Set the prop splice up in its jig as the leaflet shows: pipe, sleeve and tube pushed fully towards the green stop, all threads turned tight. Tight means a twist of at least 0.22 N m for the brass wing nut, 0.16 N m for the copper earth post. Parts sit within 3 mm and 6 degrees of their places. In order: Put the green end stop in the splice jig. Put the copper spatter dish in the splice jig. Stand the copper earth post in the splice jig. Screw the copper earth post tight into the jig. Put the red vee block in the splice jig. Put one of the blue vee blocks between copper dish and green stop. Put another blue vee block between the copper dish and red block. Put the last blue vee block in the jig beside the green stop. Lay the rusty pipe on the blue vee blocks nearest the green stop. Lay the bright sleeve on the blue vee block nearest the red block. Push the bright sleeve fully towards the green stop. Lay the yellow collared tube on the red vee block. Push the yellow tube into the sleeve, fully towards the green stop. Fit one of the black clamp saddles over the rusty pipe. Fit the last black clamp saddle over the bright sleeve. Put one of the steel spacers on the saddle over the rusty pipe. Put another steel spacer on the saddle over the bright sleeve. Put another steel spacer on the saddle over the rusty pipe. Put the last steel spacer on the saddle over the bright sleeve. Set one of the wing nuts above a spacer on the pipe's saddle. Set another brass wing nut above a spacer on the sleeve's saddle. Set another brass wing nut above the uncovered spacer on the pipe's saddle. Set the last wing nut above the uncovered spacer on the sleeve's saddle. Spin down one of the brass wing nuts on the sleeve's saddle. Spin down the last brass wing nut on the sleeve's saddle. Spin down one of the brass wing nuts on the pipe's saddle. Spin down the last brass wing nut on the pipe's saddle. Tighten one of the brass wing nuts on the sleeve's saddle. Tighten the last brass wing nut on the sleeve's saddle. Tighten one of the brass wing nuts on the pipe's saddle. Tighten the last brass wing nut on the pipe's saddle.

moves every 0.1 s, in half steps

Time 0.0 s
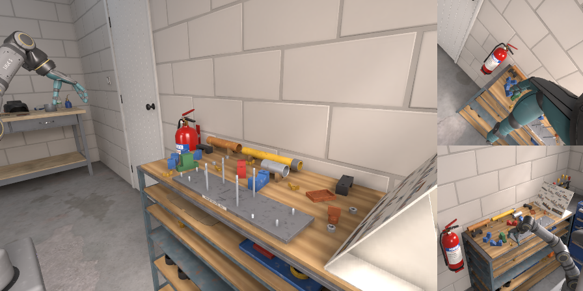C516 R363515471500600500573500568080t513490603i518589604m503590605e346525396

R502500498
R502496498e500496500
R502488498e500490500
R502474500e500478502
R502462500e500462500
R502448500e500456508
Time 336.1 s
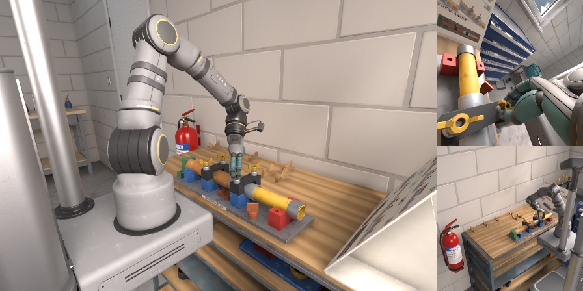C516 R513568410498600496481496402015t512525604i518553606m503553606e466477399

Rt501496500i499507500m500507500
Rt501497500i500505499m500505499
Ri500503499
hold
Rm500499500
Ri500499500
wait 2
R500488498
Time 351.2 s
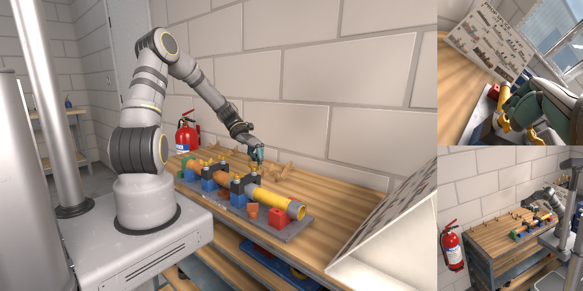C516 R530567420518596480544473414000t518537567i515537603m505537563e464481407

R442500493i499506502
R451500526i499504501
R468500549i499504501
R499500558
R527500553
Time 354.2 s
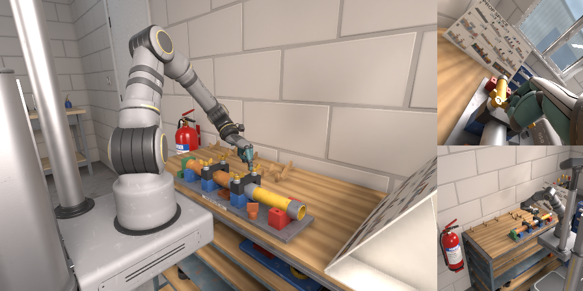C516 R523568422518596479543473414000t518537567i513548607m505537563e461480406

hold
Ri500499499
Ri500497499
R500500506i500496498
R501500514i500496498
R501500518i501495498
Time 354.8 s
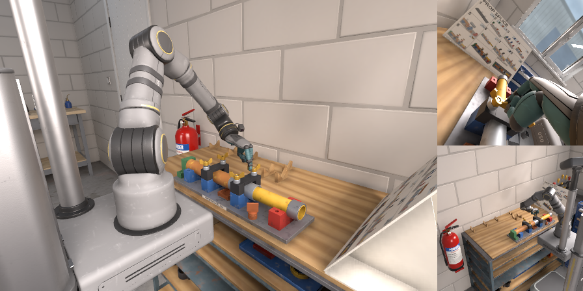C516 R523568422518596479543473414000t518537567i513548607m505537563e461481407

Ri501494498
Ri501493498
Ri501492497
Ri501491497
Ri501491497
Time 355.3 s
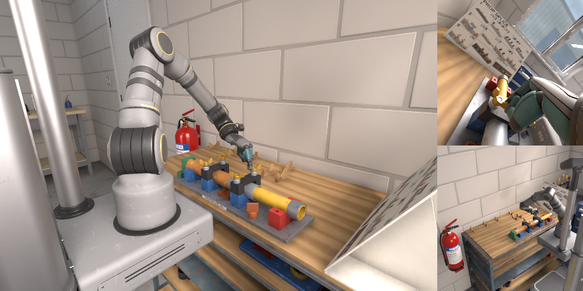C516 R523568423518596479543473414000t518537567i513549607m505537563e461481407

R502500506i502490496
R504500494i502489496
R505496482i502489496
R505478478i502488495
R501460488i502490496
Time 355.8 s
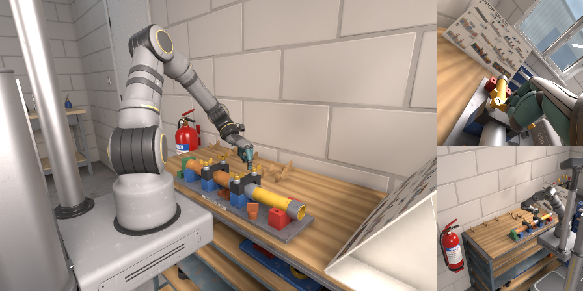C516 R523567421518596479543473414000t518537567i514541605m505537563e461480405

R477454523i501493496
R451464562i501495497
R429480595i500501500
R419492608i500502501
R421504604i499505502
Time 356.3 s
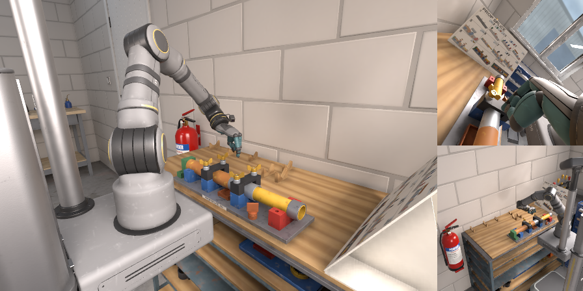C516 R513560433519596479544473414000t518537567i515535603m505537563e458480406

R432514589
R455526560i499502501
R476534531i500501501
R494528510
Ri500502501
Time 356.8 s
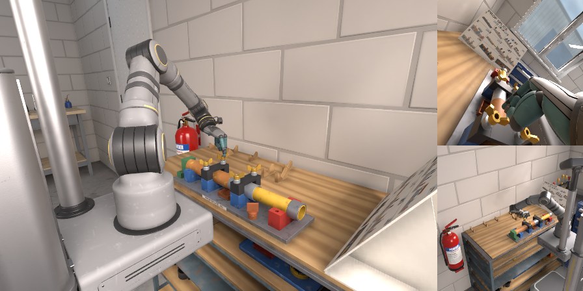C516 R504565445518596479544473414000t518537567i515538604m505537563e455487414

hold
hold
hold
R480500503
R461500510502502500500
R457500530
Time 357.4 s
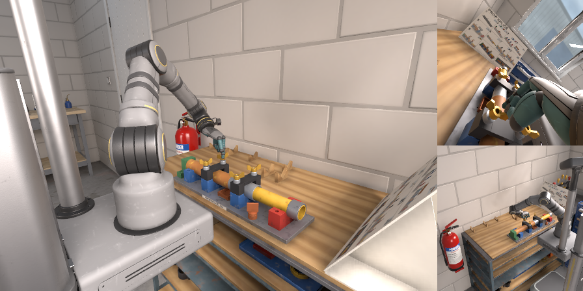C516 R501566445518596480543473414000t518537567i515540605m505537563e454487414

R472500547
R503500556
R528500551i500498499
R551500528500500500500i500497499
R562500503i500497499
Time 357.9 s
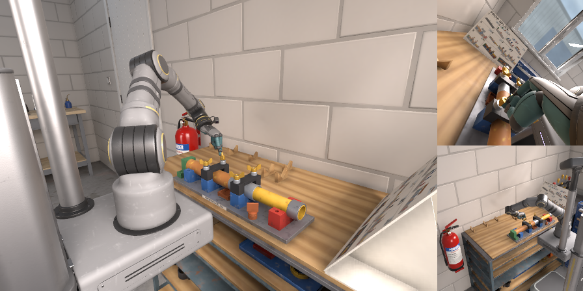C516 R501566455518596480543474413000t518537567i515540604m505537563e455493420

R553500471
R535500448i500501500
R501500440i500501500
R473500447i499503501
R451500472i499505502
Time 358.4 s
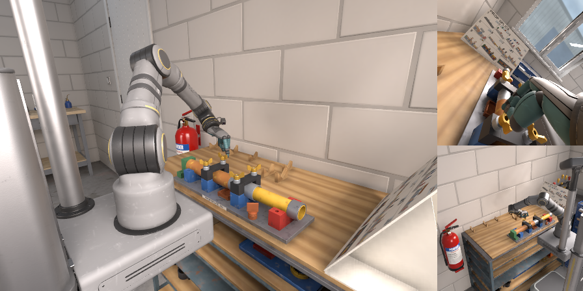C516 R506566447518596480543474413000t518537567i515537603m505537563e456488416

R442500497
R451500528i499503501
R470500549
R503500556
R532500550
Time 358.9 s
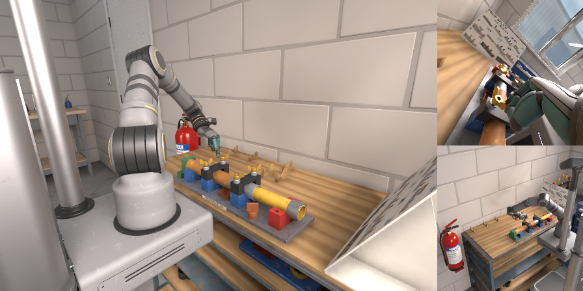C516 R498566451518596480543473414000t518537567i514544606m505537563e454490418

R555500527
R562500499i500496499
R554500469i500496499
R533500445
R499500440
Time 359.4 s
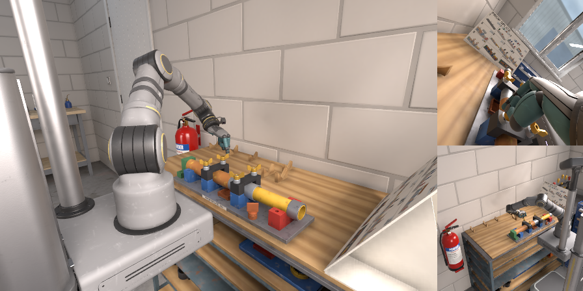C516 R507567451518596480543474413000t518537567i515537603m505537563e457492419

R470498449i500501500
R449498474
R442500501
R452500532i499502501
R473500553i499502501
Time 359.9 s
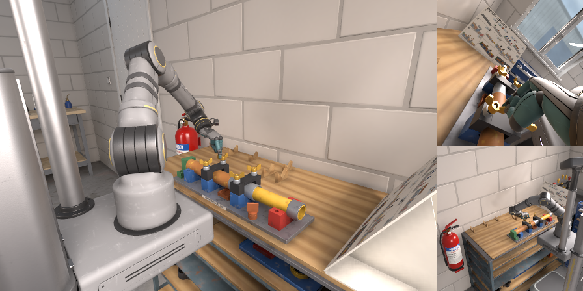C516 R499567447519596480543474414000t518537567i515538604m505537563e454488415

R507500556i499503501
R536500548
R555500523
R562500495i500498499
R550500464i500498499
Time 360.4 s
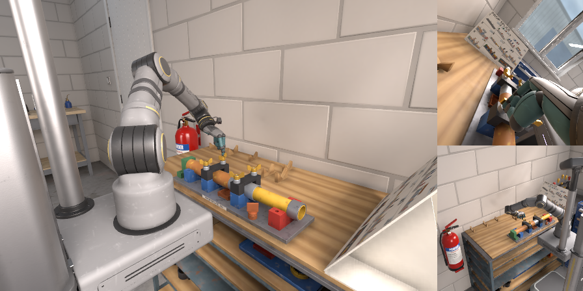C516 R504567455518596479543473414000t518537567i515539604m505537563e456494421

R529500443
R495500440i500501500
R466500450
R449500478
R442500505i499504502
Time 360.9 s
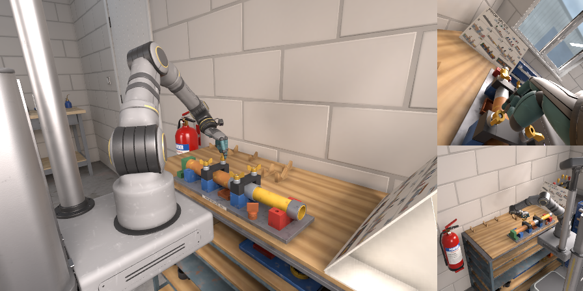C516 R503567445518596480543474413000t518537567i515537603m505537563e455487415

R456500536
R477500553i499502501
R511500557i500497499
R538500546i500497499
R557500519i500495499
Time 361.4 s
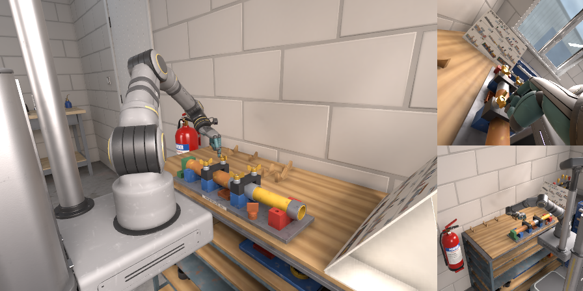C516 R500567454518596479543473414000t518537567i514544606m505537563e454493420

R563502491i501496499
R546502462i500498499
R523502445
R490502447
R470502459i499504502
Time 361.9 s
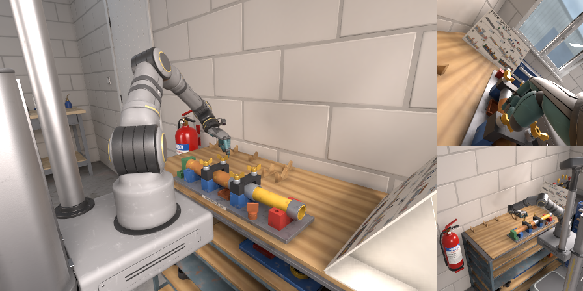C516 R507567448518596480543474414000t518537567i515536603m505537563e456490418

R459500482i499505502
R456500500
R463500518
R473500527i499502500
R485500523i500498499
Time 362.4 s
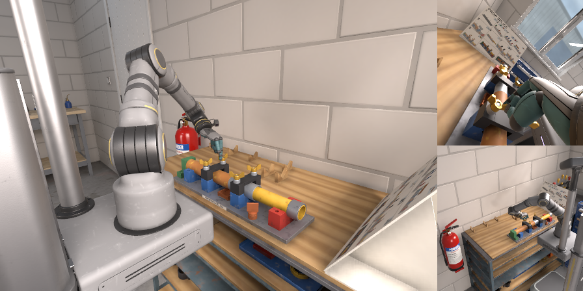C516 R500568448519596480543473413000t518537567i514546606m505537563e454489416

Ri501493498
Ri501491498
Ri502489497
Ri502488497
Ri502487496
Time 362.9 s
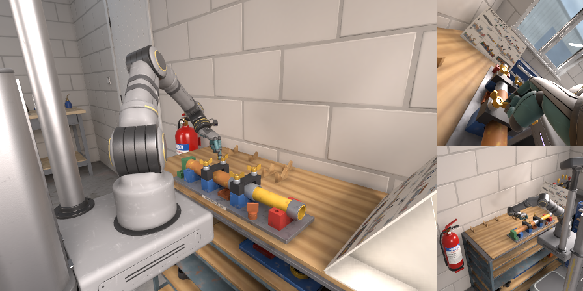C516 R499568449518596480543473413000t518537567i513549607m505537562e453490417

Ri502487496
R500500500i502486495
R507500488i502486495
R511492480i503485495
R513478479i502487495
